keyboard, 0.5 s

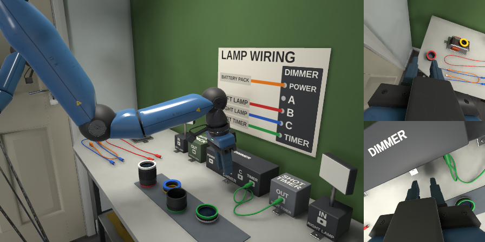R 128 375 727, 18 98 6, 35 0 -94, 28. L -566 172 1233, 53 70 48, 68 0 -74, 30. Base. Camera 448, -1 29 96, 100 2 0

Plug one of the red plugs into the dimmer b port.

R> a87 f5 w89 e24
